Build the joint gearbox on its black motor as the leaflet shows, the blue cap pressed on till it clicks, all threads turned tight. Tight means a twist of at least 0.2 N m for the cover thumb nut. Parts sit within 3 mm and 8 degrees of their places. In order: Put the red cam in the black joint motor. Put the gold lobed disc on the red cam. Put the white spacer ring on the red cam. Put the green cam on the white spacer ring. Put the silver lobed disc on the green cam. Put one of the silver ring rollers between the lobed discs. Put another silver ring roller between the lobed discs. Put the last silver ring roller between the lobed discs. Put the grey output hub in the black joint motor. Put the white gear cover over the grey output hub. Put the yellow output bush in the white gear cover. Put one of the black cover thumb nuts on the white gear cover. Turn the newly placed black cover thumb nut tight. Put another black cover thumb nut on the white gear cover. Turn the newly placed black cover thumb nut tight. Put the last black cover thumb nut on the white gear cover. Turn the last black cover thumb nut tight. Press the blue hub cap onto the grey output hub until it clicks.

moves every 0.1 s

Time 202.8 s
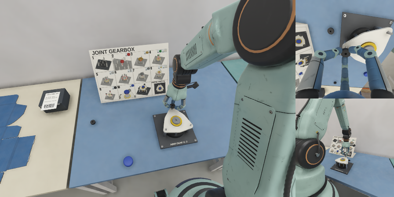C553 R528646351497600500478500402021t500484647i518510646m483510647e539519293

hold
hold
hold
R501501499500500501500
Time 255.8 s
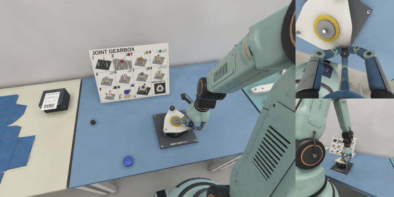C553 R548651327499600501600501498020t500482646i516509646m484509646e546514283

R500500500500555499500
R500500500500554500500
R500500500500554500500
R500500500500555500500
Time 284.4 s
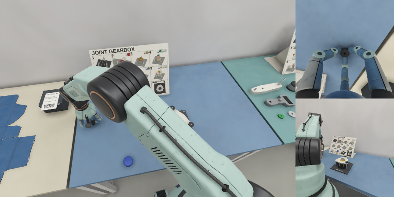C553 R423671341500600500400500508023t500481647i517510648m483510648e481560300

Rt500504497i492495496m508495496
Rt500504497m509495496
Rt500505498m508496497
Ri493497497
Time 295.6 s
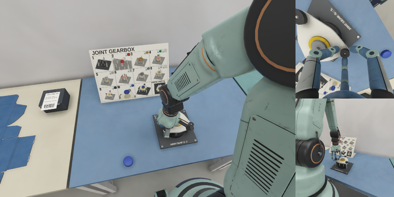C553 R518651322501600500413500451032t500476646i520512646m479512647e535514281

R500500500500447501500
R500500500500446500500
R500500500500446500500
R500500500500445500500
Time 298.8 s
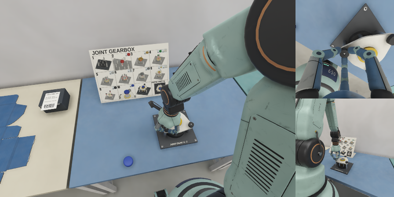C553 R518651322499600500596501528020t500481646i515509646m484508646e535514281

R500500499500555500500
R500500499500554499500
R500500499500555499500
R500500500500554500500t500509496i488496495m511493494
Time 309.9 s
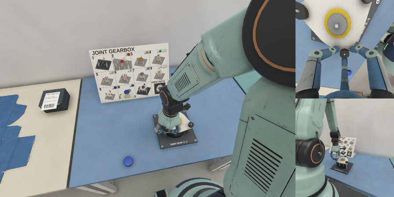C553 R518651322501600500507500400030t500477647i520511647m480511647e535514281

Rt500506500i495498500m505498500
R500500500500499500500i495497500m505497500
R500500500500504499500t500500499i495497500m501499500
R500500500500523500500t500504498i497498498m505497498
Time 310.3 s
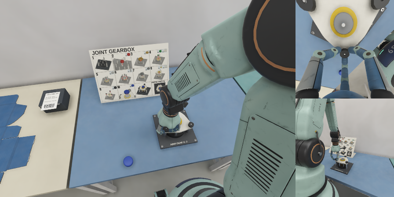C553 R518651322501600500514500401022t500481647i516509648m483510648e535514281

R500501500500544500500t500508497i492496496m509495495
R500501500500553500500t500512495i488494493m513492493
R500500500500554500500i487494493m513491492
R500500500500554500500m512491493
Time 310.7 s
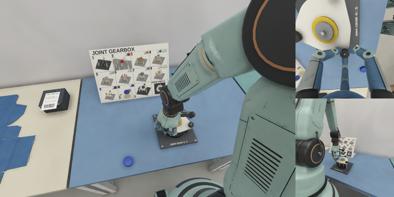C553 R518652322500600500445500417020t500482647i515509647m484510647e535514281

R500500500500554499500
R500500500500555499500
R500500500500555500500
R500500500500555500500
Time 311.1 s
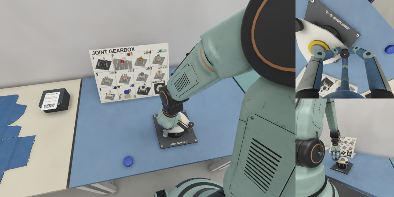C553 R518652322501600500401501484020t500482646i515509646m484510647e535514282

R500500501500554500500
R501500501500554500500
R501500501500556500500
R500500500500555500500
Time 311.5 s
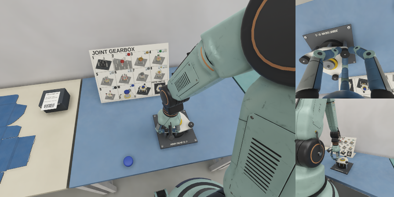C553 R518652322500600500421500561020t500483646i516509647m485510647e535514282

R500500500500555500500
R501500501500555500500
R501500501500554500500
R501500500500555500500
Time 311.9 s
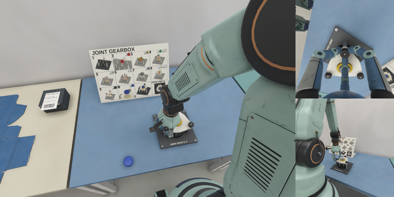C553 R518652322500600500491500600020t500482646i516508647m485510646e535514282

R501500500500555500500
R501500500500554499500i486495493m510490494
R501500500500555499500
R501500500500554500500
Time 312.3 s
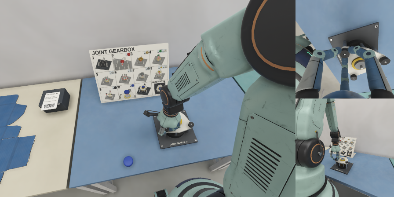C553 R518652322500600500567500574020t500482647i516509646m484509646e535514282

R501500500500554500500
R501500500500556500500
R501500499500554500500
R501500499500554499500
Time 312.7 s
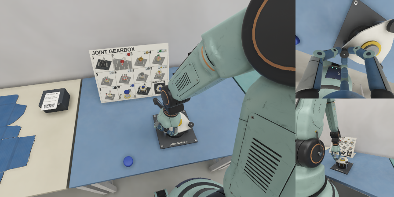C553 R518652322499600500600501502020t500482647i515509646m484508646e535514282

R500500499500555499500
R500500499500555500500i488494494m512493494
R501500500500550500500
R500500500500532499500
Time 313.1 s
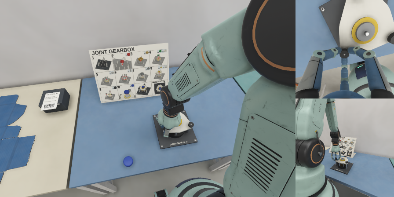C553 R518652322499600501571501429020t500482647i515509646m483509647e535514282

R500500500500511499500
R500500500500502500500t500509497i490495495m510493495
Rt500507497i492496496m509494496
hold
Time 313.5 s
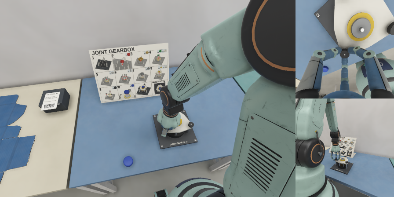C553 R518652322500600501563500423021t500482647i515509646m483509647e535514282

Rt500506498i493497497m507495497
Rt500502499i498499499m502498499
Rt500499500i501500500m499500500
R500500500500499500500t500497500i503501500m497502500
R500500500500495500500t500495500i504502500m496502500
R500499499500477500500
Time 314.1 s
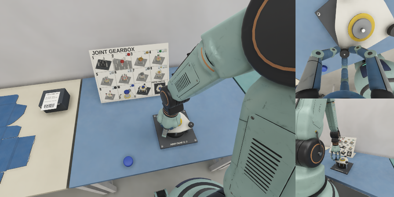C553 R518652322500600501569500427028t500478647i518510646m480511647e535514282

R500498499500458500500
R500499500500448500500
R500500500500446500500i501501500
R500500500500446500500
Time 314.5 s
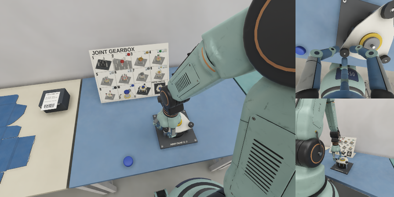C553 R518651322500600501600500496032t500476647i520512646m479512647e535514281

R500500500500446500500
R500500500500446501500
R500500500499445501500
R501500500500445500500
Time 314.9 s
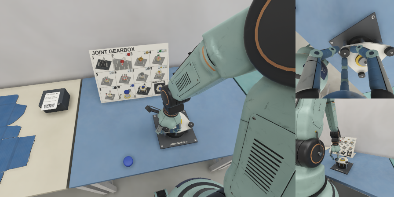C553 R518651322499600500571501570032t500476647i521512646m479512647e535514281

R500500501500445500500
R500500500500445500500
R500500500500445500500
R500500500500446500500
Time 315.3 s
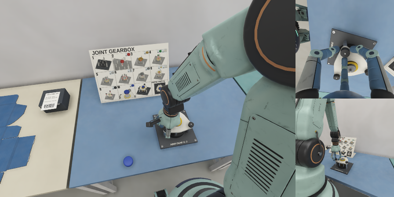C553 R518651322500600500496500600032t500476647i521512646m479512647e535514281

R500500500500445500500
R500500500500446500500
R500500500500446500500
R500500500499446500500
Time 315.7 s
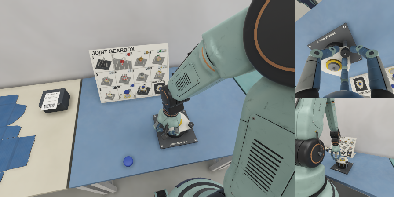C553 R518651322500600500424500565032t500476647i521512646m479512647e535514281

R500500500499445500500
R500500501500446500500
R500500500500446500500
R500500500500445500500
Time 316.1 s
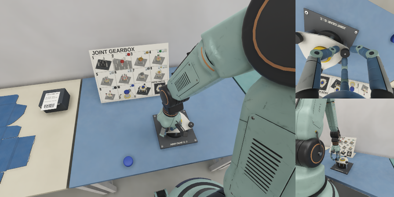C553 R518651322501600500401501489032t500476647i521512646m479512647e535514282

R500500500500446501500
R500500500500445501500
R500500500500446500500
R500500500500445500500
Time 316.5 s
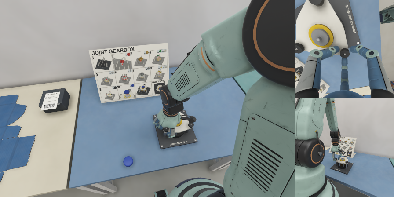C553 R518651322500600500440500420032t500476647i521512646m479512647e535514281

R500500500500446500500
R500500500500446500500
R500500500500449500500t500506499i496498500m506497499
R500500500500469500500
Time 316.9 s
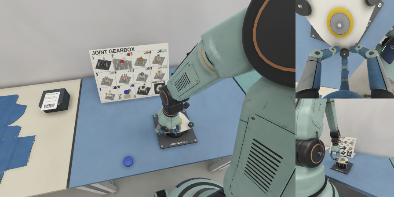C553 R518651322501600500512500401028t500479646i519511647m481510647e535514281

R500500500500490501500t500505500i496497500
Rt500499500i496497500m501500500
R500500500500504500500i496497500
R500500500500523499500i498499500
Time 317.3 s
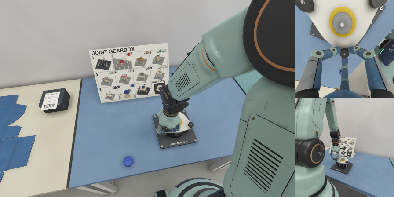C553 R518651322500600500509500400024t500479646i516509647m482510647e535514281

R500500500500544499500t500506498i494497497m508496497
R500500500500554500500t500511497i489495494m513492494
R500500500500555500500t500514495i484492491m517489491
R500500500500554500500t500514494i482492490m518488490
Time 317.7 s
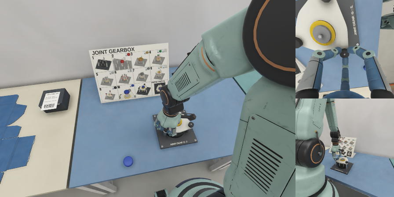C553 R518651322500600500435500424020t500482646i515507646m484512647e535514281

R499500500500555500500i482492489m518487488
R500500501500554499500m518486489
R500500501500555499500i482493490
R500500501500555500500m517486490
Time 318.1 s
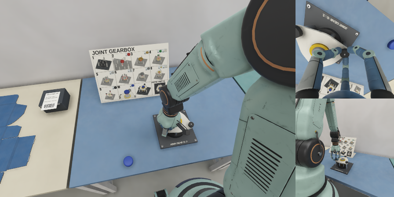C553 R518651322501600500400501496020t500483646i516507646m485512646e535514282

R500500501500555500500
R500500501500554500500
R501500501500555500500
R501500501500555500500i481494490m516485489
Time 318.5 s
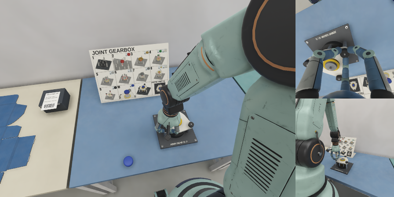C553 R518652322500600500429500571020t500483646i516507646m485512646e535514282

R501500501500555500500
R501500501500555500500
R501500500500555500500
R502500500500555500500
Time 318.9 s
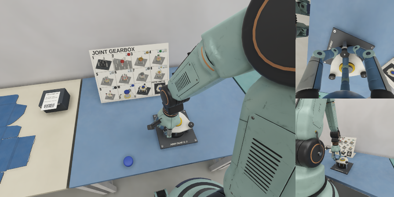C553 R518652322499600500505500600020t500482646i516507646m485511646e535514282

R502500500500556500500
R502500500500554499500t500514493i480496490
R502500499500553499500
R501500499500545500500
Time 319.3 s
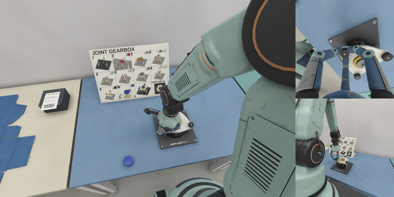C553 R518652322500600500575500567020t500482646i517506646m486512646e535514282

R501500499500538500500i480497490m514484490
R501500500500534500500
R501500500500534500500i478498490
R501500500500534500500m512483491
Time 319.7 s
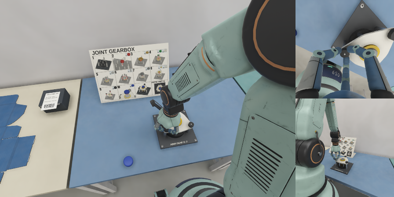C553 R518652322499600500598500521020t500482646i517505646m488513646e535514282

R501500500500532500500
R501500500500524500500t501514493i477500490m511481491
R501500499500517500500t501514493i477502490m510479490
R501499498500513499500
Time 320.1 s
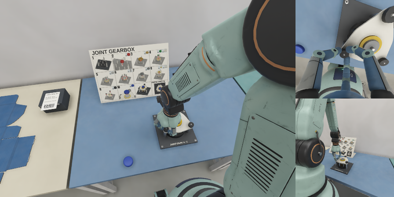C553 R518652322499600501599501489019t500482646i515503645m488514646e535514281

R501499498499512499500t501514493i479504492m510477490
R500500500500499500500t501515492i479505491m509476489
hold
hold
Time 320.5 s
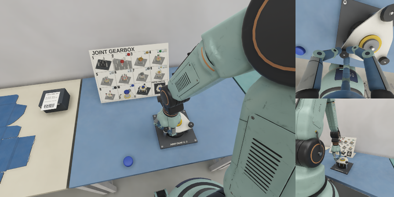C553 R518652323500600501599501488019t500483646i514504645m487514646e535514282

R500500499500501500500
Rt501514493m510475489
Rt501513494i482501492m512479490
Rt500506497i493500497m506493496
Rt500499500i500501500m499500500
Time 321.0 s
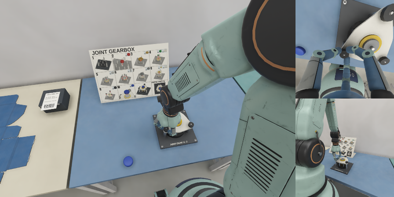C553 R518652322500600501599501487020t500482646i515504645m487515646e535514282

Rt500497500i502502500m497501500
Rt500496500i503503500m495501500
Rt500493500i506507500m492500500
Ri506509501m493499501
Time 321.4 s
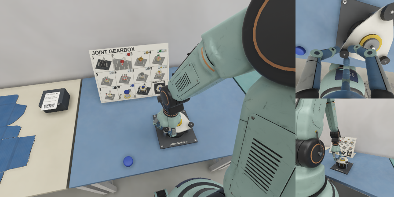C553 R518652322500600501599501487030t500476646i520508645m482516646e535514282

Ri504507501m495498501
Ri502503501
Rm499498500
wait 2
R500487500
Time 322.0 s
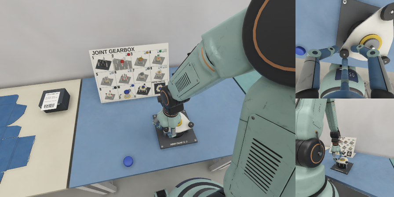C553 R518652322500600501599501487036t500474646i523513647m478513647e535514282

R498475498t500494501i505504500m494503500
R487477489500499500500t500489501i509506500m490505500
R474488480500498500500
R465504476499497500500t500494500
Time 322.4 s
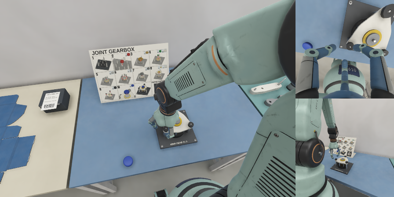C553 R512643318500600502599501488053t500465647i530517647m470517647e537511272

R461515473499497500500
R462521472499497500500
R461522470
R461522471499498501500
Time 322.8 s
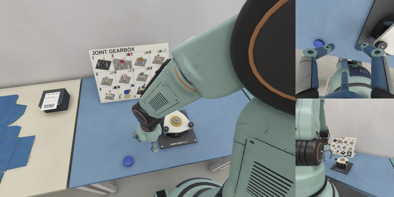C553 R496651306501600501600499492058t500463647i532519647m468518647e527513275

R461521471499497501500
R462521472499497501500
R464521473499498501500
R472519479500498501500
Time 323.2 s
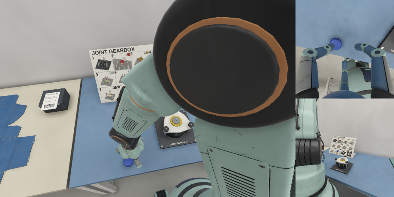C553 R479660294501600500600499496058t500463647i532519647m468518647e512519277

R482516486
R492509494
R498503498
hold
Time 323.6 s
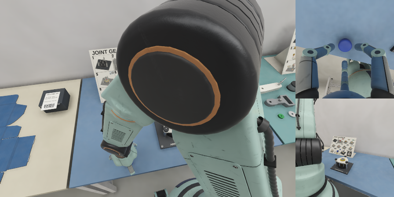C553 R474664290500600500600500497058t500463647i532519647m468518647e506522277

hold
R499509503
R499518506
R499520504
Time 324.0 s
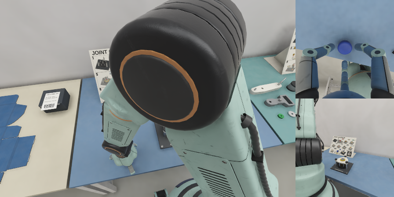C553 R474668292500600500600500497058t500463647i532519647m468518647e503524280

R499516501
R500509500
hold
hold
